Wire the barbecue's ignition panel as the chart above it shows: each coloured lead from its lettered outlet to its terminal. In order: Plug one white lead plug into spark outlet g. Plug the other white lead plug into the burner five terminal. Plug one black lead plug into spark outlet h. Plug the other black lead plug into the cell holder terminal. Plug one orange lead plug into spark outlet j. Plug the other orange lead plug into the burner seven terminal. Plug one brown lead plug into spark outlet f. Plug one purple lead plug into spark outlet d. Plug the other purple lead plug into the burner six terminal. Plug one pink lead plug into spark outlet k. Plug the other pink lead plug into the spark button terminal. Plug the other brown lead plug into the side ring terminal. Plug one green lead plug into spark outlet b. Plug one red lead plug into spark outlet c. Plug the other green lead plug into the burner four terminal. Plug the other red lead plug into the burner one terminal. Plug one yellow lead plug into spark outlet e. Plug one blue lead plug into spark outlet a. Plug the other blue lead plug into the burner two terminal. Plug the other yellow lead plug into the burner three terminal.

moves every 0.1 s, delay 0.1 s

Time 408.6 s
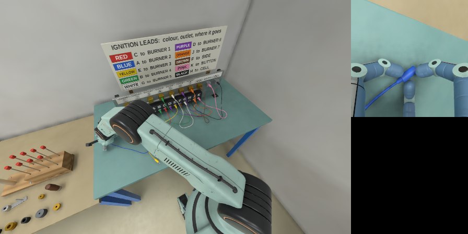C551 R382683338454587518490475596018t500483632i515509632m485508632e470570298

Rt500504500i496498500m504498500
Rt500504500i496498500m504498500
R500500500t500499500i496498500m504498500
R501497500m500500499
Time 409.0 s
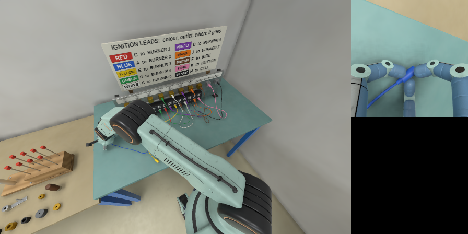C551 R382683338454587518490475596014t500485633i514508633m488507633e470570298

R500494500i495497500m499500499
R500489500t500502499i499499499m502498498
R500485500t500505498i497498497m506496497
R500483500t500506497i496498496m508496496
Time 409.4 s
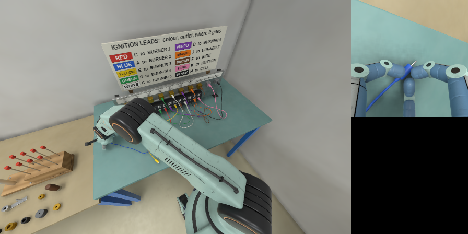C551 R382678338454587518490475596009t500485632i510505631m490506631e471567298

R500483500t500504501i497498501m503499501
R500484500t500503502m502499503
R500491500t500503502i498499503
Rt500505500i496498500m504498500
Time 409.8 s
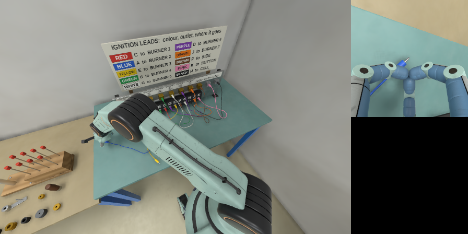C551 R382672338454587518490475596001t500490633i508504633m493504633e472563297

Rt500505500i496498500
Rt500502498i497498497m504498497
R501499500t500502498i496498497m505497497
R503499499500498500500t500499498i500500497m501500497
R506500498500496500500t500492499i506504499m494504499
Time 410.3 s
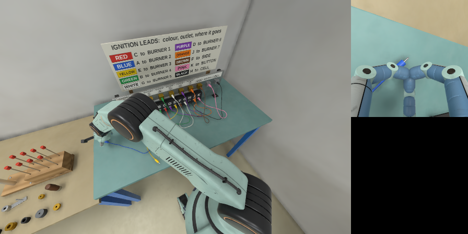C551 R383672338454587518489475596000t500492633i507504634m494503634e473562297

R508500498500494501500t500488500i511507499m489507499
R508500497500494501500t500489500m489506500
R507499497500494500500t500494500
R507499498500494500500
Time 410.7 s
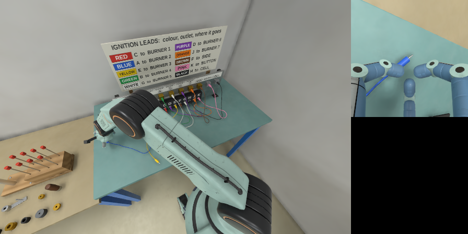C551 R386672336452587514482475595022t500480633i516510632m484509632e475560298

R508499498500494501500
R508500498500495501500
R504500498500497500500
R501500499
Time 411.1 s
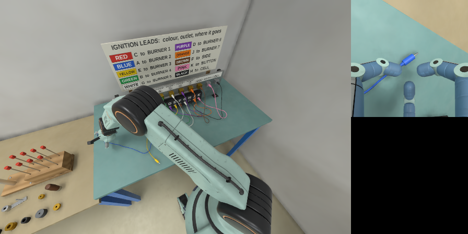C551 R389672336451586510475474593026t500479632i518511632m482510632e476558299

hold
hold
R492506502500500501500
R485513505500499502500
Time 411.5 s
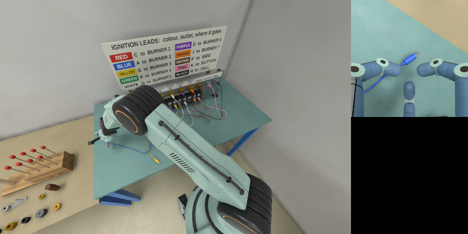C551 R389672336451586510474474593026t500479632i518511632m482510632e476559299

R485517505500499503500
R489516504500500503500
R494514502
R497513501500500501500
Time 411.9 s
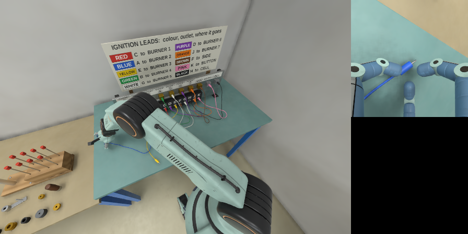C551 R383679337448585509474474593026t500479632i518511632m482510632e473567301

R498510500
R499507500t500501500m501500500
R500504500t500504499i497498499m503498499
R501503500t500506500i496498500m504498500
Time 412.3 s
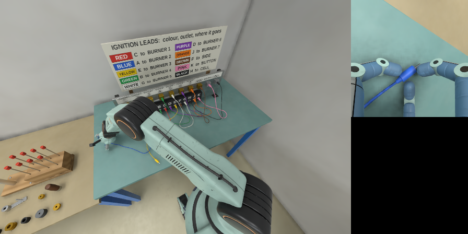C551 R382682338447584509474474593025t500479632i518511632m482510632e472570301

R500504500i496498500m504498500
Rt500503501i496498501m504498501
Rt500503500i496498500m504498500
Rt500504500i496497500m504497500
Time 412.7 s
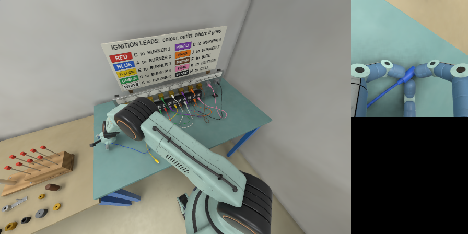C551 R382683338447584509474474593015t500485632i514508633m487508633e471570301

R500501500t500500499i498499499m501499499
R500498500t500502498i495497497m504497497
R500494500
R500489500t500504498i496497497m505497496
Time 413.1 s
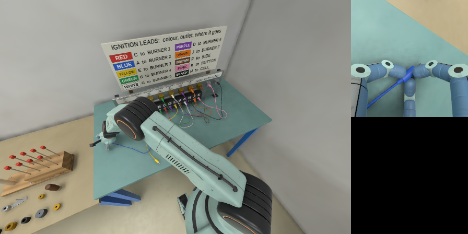C551 R383682337447584509474474593011t500486632i511506631m488508632e472569301

R500485500m505496496
R500483500t500505498m506495496
R500483500t500505497i498499500m506494495
R500484500
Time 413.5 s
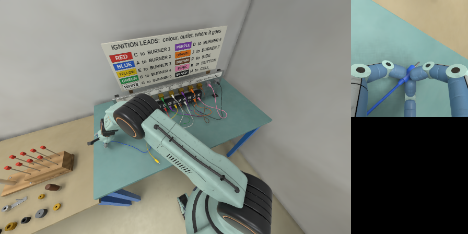C551 R383676338447584509474473593009t500486632i509504629m489508633e474564300

R500490500m506493495
hold
R500500500
hold
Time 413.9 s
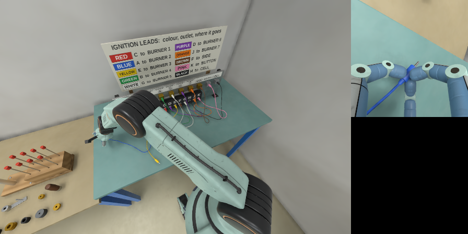C551 R382672338447584509474473593008t500486632i508504630m489508633e474562300

R501498499
R502488498500500501500i499500501m506492494
R505474497501501502500
R512458496502504504500
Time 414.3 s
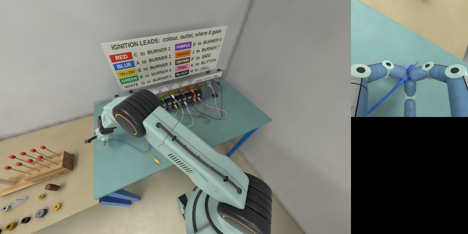C551 R383669337446584510475473593008t500486632i508504630m489508633e476558298

R521449497502507505500
R531448500503511506500t500506496m507492493
R538453503504515506500t500507495i498500499m508491492
R544460507505518505500
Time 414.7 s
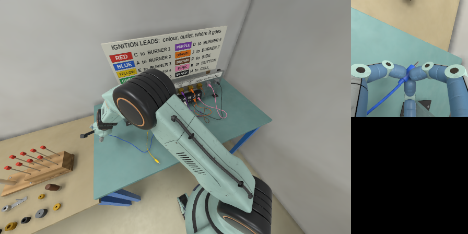C551 R393647337442578521490467594008t500486633i508504630m489507633e489537292

R549467511506521503500t500508494i497499499m509490491
R553476516507523500500
R554483519507524497500
R553491523506525494500
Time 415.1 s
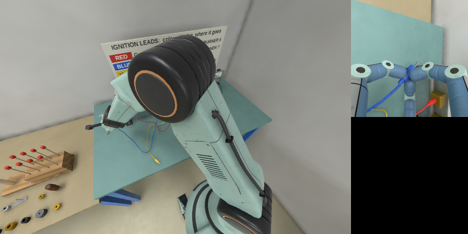C551 R414633343449573545520459589008t500486632i508505630m488507633e502524285

R551497527505526493500
R547505533503527491500i498499500
R541511538502526491500
R531519544501522492500
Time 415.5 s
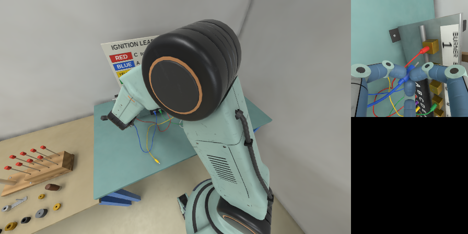C551 R436632356478574564546450574008t500486632i508505630m488507633e503524287

R519524548501517495500
R508523542501512497500i499500500m509489490
R499518531501507499500
R497509516
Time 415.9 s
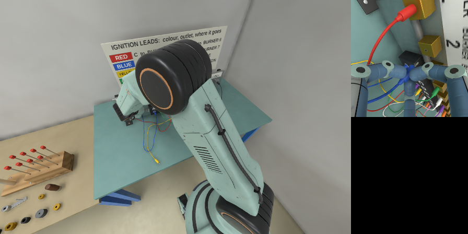C551 R444641374497574567558446562008t500486632i508505630m488507633e496534296

R499503505t500507495i502501502m508491492
Rt500506495m507492492
Rt500506496m507492493
Rt500506495
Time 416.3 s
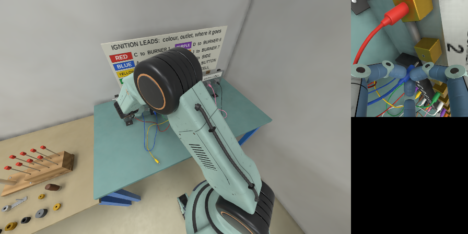C551 R443642376498574567558446561009t500486632i509505631m488507633e495535297

R499500501501499501500
R499500504502497504500
R499501507503495506500
R498501506502496504500
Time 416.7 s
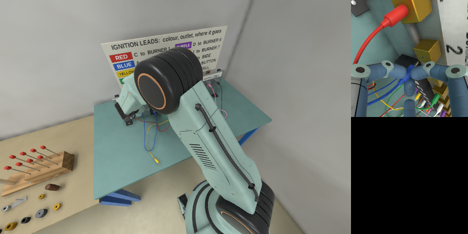C551 R443642378493572569559447561009t500486632i509505631m488507633e497535298

R498500505
R498500504
R498500504
R498500504
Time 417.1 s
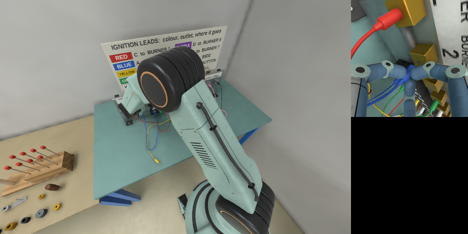C551 R442643380490571569558448562009t500486632i509505631m488507633e497536299

R499500504
R499500503
Rt500507495i500499500m508492492
Rt500508495i499498499m509492491
